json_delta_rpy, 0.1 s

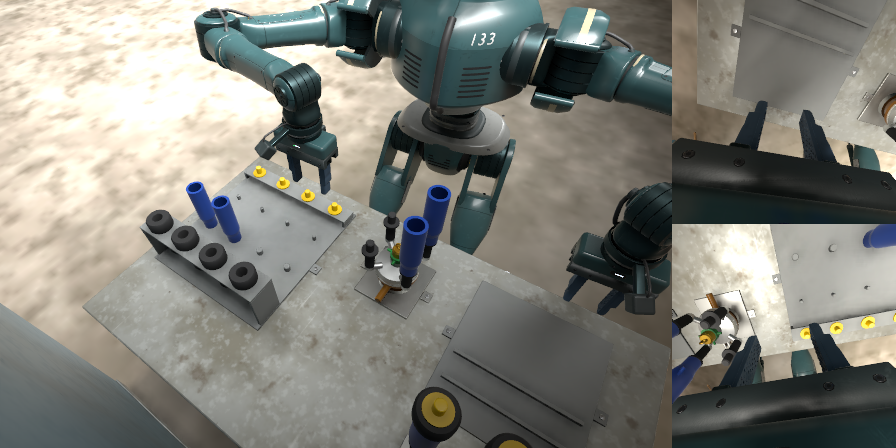R 408 -156 986, -1 0 -100, -8 -100 0, 59. L 416 367 950, 1 0 -100, -4 -100 0, 40. Base. Camera 868 186 1537, -54 -34 -77, -48 88 -5

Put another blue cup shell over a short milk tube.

{"right": {"position": {"x": 5.1, "y": -21.8, "z": -6.4}}}
